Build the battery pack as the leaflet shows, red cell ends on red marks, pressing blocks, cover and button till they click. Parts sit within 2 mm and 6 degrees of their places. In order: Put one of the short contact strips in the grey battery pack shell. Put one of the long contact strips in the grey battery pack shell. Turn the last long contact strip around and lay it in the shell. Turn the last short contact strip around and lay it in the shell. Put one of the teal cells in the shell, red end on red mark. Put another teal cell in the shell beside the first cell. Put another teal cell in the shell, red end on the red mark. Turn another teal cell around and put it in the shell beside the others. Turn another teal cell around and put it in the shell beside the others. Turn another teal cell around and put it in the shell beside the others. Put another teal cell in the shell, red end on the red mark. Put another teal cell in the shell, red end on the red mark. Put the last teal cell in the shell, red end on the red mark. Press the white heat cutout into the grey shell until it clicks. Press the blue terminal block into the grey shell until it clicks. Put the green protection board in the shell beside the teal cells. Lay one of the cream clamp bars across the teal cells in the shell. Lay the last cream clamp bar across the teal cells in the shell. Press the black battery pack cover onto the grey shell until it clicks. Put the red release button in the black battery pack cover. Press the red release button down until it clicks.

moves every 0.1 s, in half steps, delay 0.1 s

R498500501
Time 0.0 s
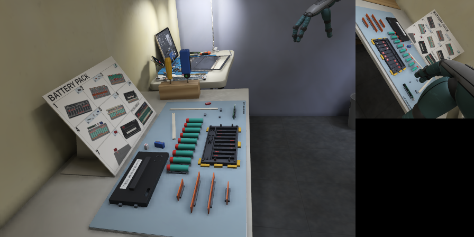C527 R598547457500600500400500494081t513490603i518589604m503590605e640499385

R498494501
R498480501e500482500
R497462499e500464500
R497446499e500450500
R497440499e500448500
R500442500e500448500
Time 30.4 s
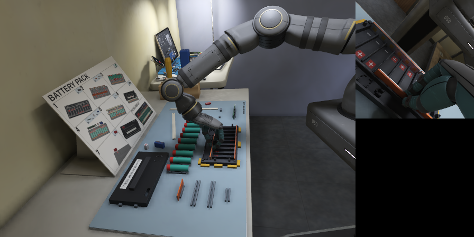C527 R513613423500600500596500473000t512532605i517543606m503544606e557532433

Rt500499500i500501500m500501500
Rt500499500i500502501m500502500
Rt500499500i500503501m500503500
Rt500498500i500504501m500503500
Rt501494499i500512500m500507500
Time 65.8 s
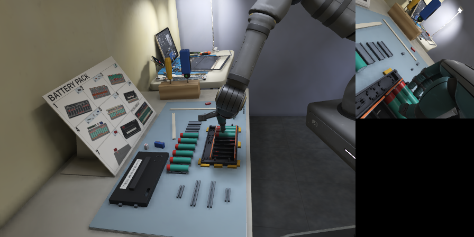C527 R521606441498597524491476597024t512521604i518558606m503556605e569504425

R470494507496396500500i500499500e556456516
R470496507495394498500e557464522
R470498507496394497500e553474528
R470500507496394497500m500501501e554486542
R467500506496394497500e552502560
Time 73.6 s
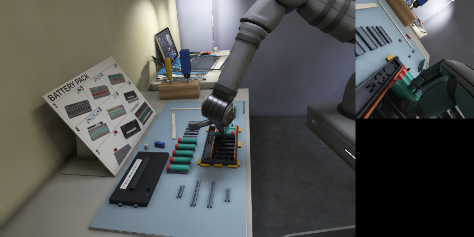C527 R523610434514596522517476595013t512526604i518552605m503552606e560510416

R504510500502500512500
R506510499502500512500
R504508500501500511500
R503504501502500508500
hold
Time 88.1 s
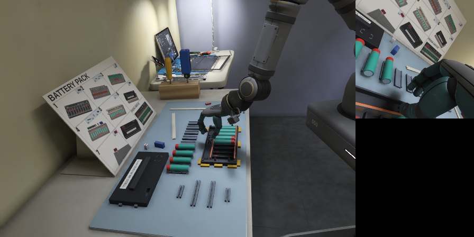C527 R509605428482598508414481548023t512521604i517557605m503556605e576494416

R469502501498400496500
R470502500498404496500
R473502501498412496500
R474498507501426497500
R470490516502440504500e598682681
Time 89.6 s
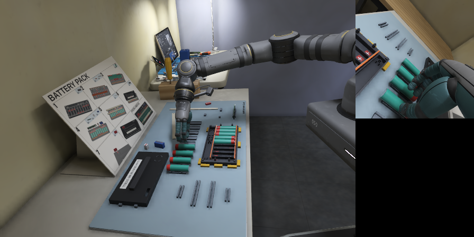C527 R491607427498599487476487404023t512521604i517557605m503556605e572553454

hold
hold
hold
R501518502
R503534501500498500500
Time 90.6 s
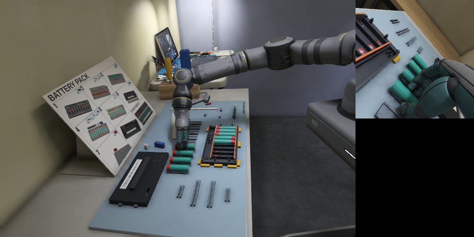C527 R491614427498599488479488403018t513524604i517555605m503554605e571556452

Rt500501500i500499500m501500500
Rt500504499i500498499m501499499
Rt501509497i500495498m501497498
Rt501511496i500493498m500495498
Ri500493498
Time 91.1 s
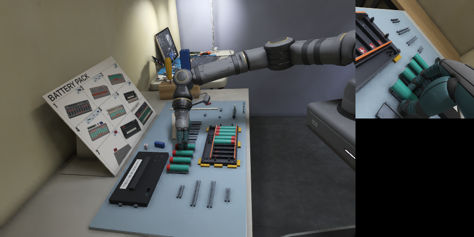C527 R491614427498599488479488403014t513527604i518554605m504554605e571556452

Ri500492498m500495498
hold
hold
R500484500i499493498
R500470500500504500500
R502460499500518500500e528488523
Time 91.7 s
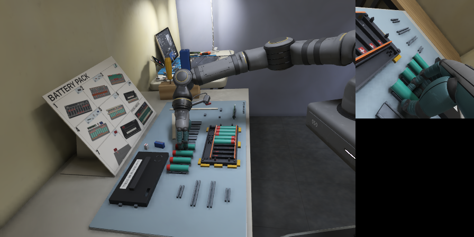C527 R491613427498599488479488403014t513527604i518553605m504553605e572555453

R506462499500536500500e550484539
R516468500499562503500
R526476498498584505500
R534484496498598505500
R536490492497598506500
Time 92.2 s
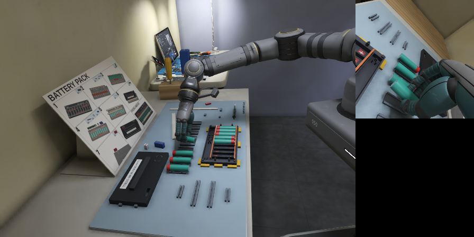C527 R494607427492599491443488418014t513527604i517553605m504553605e589546463

R534496491497582506500
R527500490496564505500e505358466
R523504488496550502500
R520504487497544499500
R518498491498546501500e415344332
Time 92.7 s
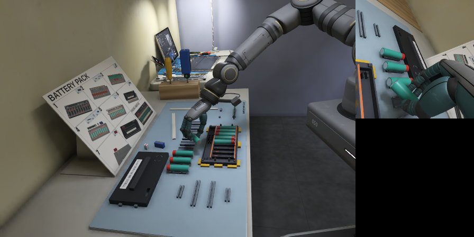C527 R500607426486599496410485460014t513527604i517553605m504553605e588513453

R515488499500556504500e427380324
R516486505504566507500e448420342
R521490505506578506500e462448355
R525496500506588503500
R530500497505594502500
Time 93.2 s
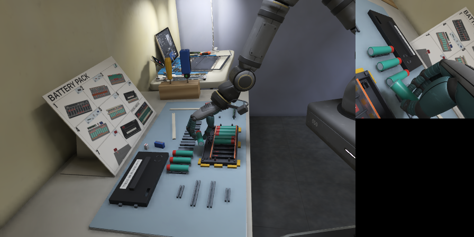C527 R504606425482598503402482504014t513527604i517553605m504553605e576495420

R534500496507598501500
R536502495507600501500
R536504492506600499500e480514424
R536506492505602497500e473522449
R538508491504604495500e467530468
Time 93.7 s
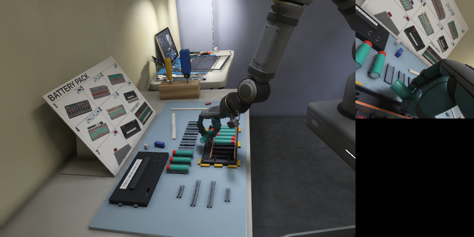C527 R511605425488597519430478568014t513527604i517553605m504553605e572495400

R537510489503604494500
R536512487503604494500
R533516489503596494500
R527522490502580495500
R517524493500558496500
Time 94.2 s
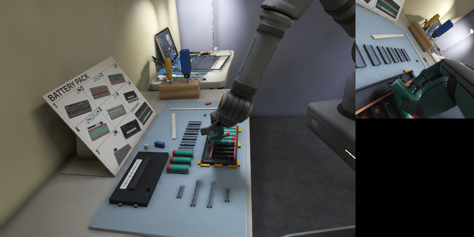C527 R519606424507597525496475597014t513527604i517553605m504553605e564504397

R507518496498532496500
R502508499499514498500
R500502500
hold
hold
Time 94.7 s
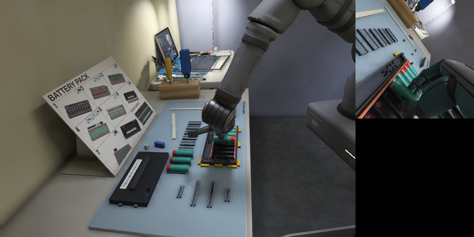C527 R521609423513597523515476596014t513527604i517553605m504553605e561508397

R501502502
R502506504500502500500
R500508504
R496508505
R493506504
R495506503502500504500
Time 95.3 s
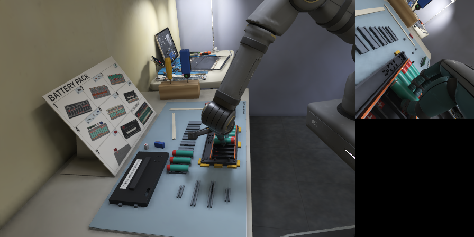C527 R521610424513597523516475596014t513527604i517553605m504553605e560509398

R500508500502500508500
R504510500502500512500
R506510499503500514500
R504508500502500512500
R504504500
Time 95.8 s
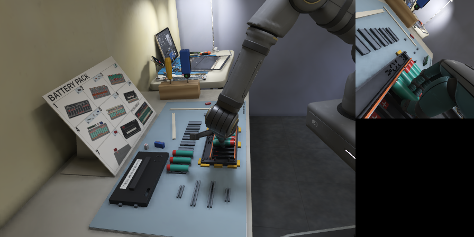C527 R521612424506597525518475595014t513527604i517553605m504553605e560509396

hold
R500500500501500502500
hold
hold
hold
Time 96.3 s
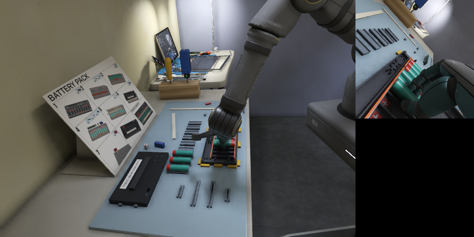C527 R521613424504597525519475595014t513527604i517553605m504553605e560509396

Rt501506499i500496499m500497499
Rt500501500i500499500m500499500
Rt500499500i500501500m500501500
Rt500499500i500502500m500502500
Rt500499500i500502500m500503500
Ri500502500
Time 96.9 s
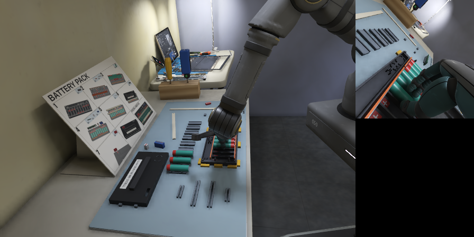C527 R521613423504597525518475595017t513525604i517554605m504555605e560509396

Rt500499500
hold
R501500502i500502500
hold
hold
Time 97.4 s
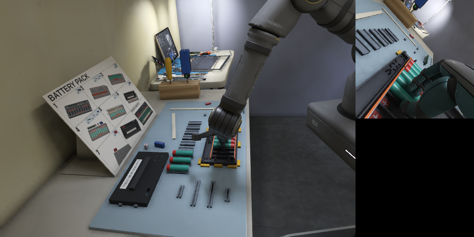C527 R521612423504597525518475595019t513524604i517555605m504556605e560509396

hold
hold
R499500503
hold
Rm500501500
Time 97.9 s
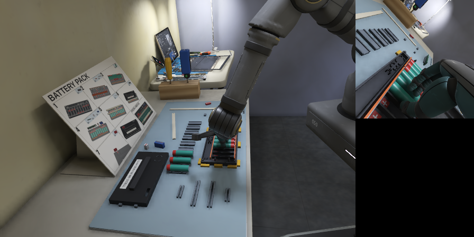C527 R521612424504597525518475595019t513524604i517556605m504556605e560509396

Ri500502501
hold
hold
R501486502
R495472503
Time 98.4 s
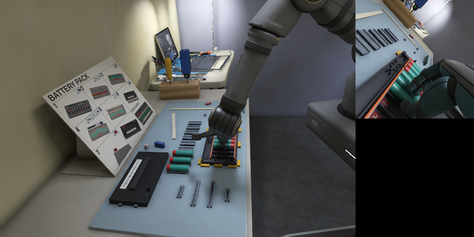C527 R521612424504597525518475595020t513524604i517556605m504557605e560508396

R464462496496500500500t500499500
R427464491489502501500t500498500
R392474485483502502500
R376488484477504503500
R376496484473504505500t500499500
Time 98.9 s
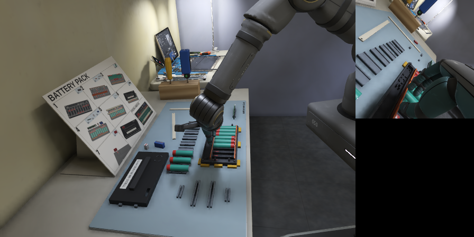C527 R506606421503599517520483596022t513522604i517557606m504557605e558511399

R389502487472504506500
R418508491476502506500
R451512497482500505500
R477510499488500504500
R491506500
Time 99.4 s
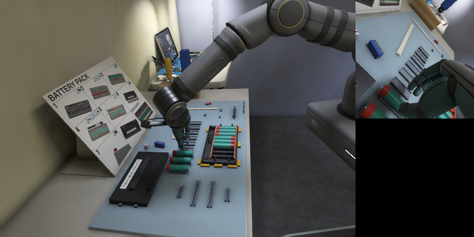C527 R489607419501600501522499598022t513522604i517557606m504557605e553521403

hold
hold
hold
R501518502
R502534504
R500540504
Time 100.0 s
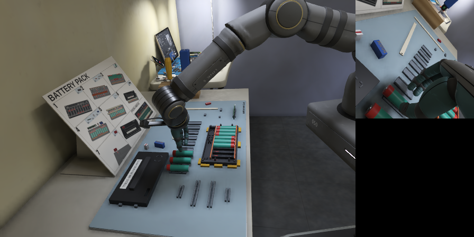C527 R489609419500600500522500597022t513522604i517557606m504557605e552523403

R499530503t500502501i500496500m500498501
Rt500504501i500494500m500496501
R500506500t500504500i500494500m500495500
Rt500506500i500494500m500494500
Rt500501499i500498499m500494499
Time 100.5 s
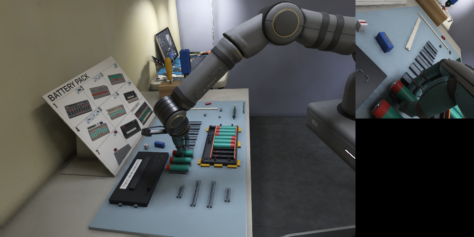C527 R489614419500600500522500597016t513524605i517553606m504553606e551525403

Rt500504499i500497499m500499499
Rt501509497i500494498m500498498
Rt501515496i500492498
Ri500491497m500497498
Rm500496499
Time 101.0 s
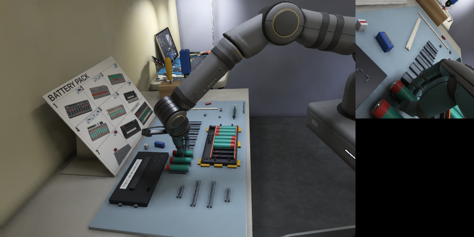C527 R489614419500600500522500598014t513525604i518551606m503552605e551525403

hold
hold
R501486502
R505470502502502499500
R530454500505500497500
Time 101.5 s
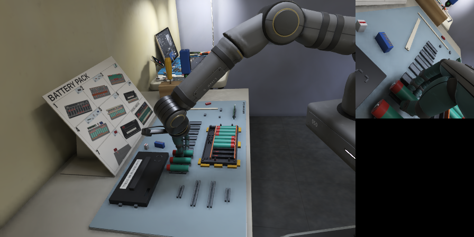C527 R489613419500600500522500597014t513525605i518551606m503552606e552524403

R560448498509500495500
R600462497515498490500e541418483
R624480495519498485500e543426475
R629498495523498483500
R616506497525498482500
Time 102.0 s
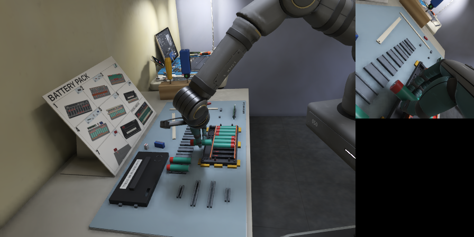C527 R509606419507599511521488597014t513525605i518551606m503552606e559509400

R580514498522498486500
R546518498517498489500
R520516499510500493500
hold
hold
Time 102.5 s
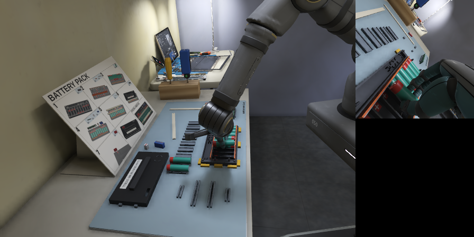C527 R520609418514596522519475595014t513525605i518551606m503552606e560509396

hold
hold
R499504503501504497500
R497508504
R496510505501504497500
R493508504
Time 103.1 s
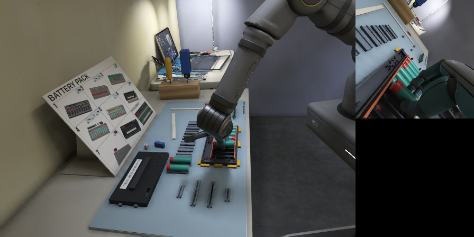C527 R520610419516596523520475595014t513525605i518551606m503552606e559511396

R496506502499502503500
R498506501499500507500
R503508501501500511500
R504510500503500514500
R506508499504500512500
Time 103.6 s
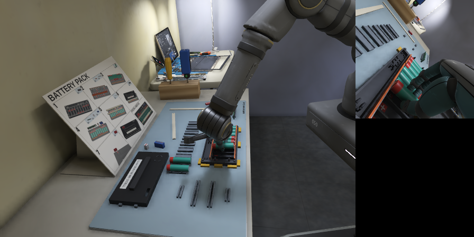C527 R520612419511597523522475594013t513525605i518551606m503552606e558511396

R504504500503500510500
hold
hold
hold
Rt502510497i499494498m500497498
Rt501503499i500498499m500499499
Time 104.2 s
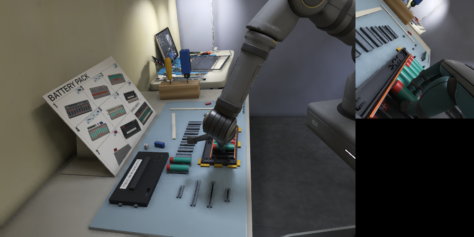C527 R520612419507597524523475594014t513525605i518551605m503552605e559511395

Rt500499500i500501500m500501500
Rt500499500i500502500m500502501
Rt500499500i500503500m500503500
Rt500498500i500503500m500503500
Rt500497499i500505500m500505500
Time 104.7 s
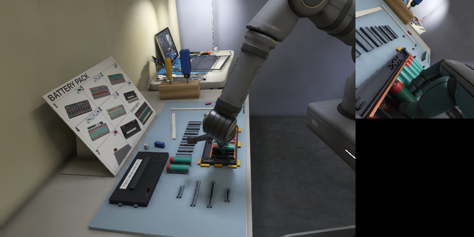C527 R520612419507597524523475594017t513523605i518552605m503554605e559511395

Rt500498500i500506501
Rm500504501
Ri501505501
R501502502i501505501m500503501
Ri501505501
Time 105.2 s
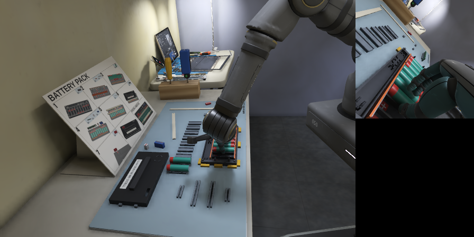C527 R520612419507597524523475594023t512520605i518555605m503557605e559511395

Ri500505501
Ri500505501
Ri500505501
hold
R500500504i500505501
R500488504
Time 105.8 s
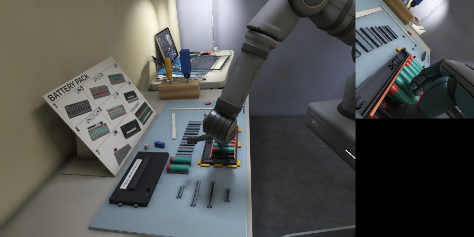C527 R520612418507597525523475594024t512520605i518556605m503558605e559511395

R496474502
R474464493496500500500m499500500
R448462487492500502500t500501500i500498500m500499500
R423474482487500505500i500497499m500498499
R412486479484498504500
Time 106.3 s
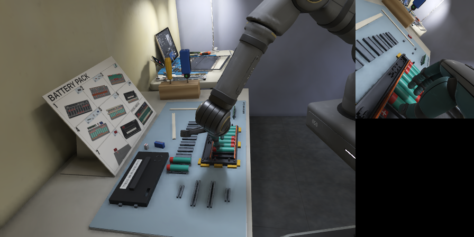C527 R513606417506598521523478595025t513521605i518559606m503558606e560510396

R407496479480498506500
R406500477480498506500
R407502479479498507500
R410504480480498506500
R431508485482498505500
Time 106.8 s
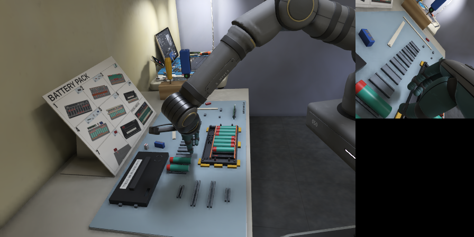C527 R493606411502600506523493597024t513521605i518557605m503557605e553520398

R454514490487498505500
hold
R493506499
hold
R500500500498500501500
hold
